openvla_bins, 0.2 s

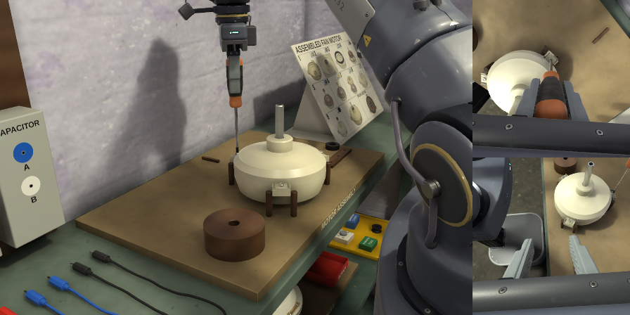R 292 -223 893, -37 89 -27, -83 -19 53, 46. L -4 -146 852, 3 93 36, -7 -36 93, 29. Base. Camera 405, -3 -93 -37

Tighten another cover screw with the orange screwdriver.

128 128 128 128 128 128 108 128 128 129 130 207 159 1 128 128 128
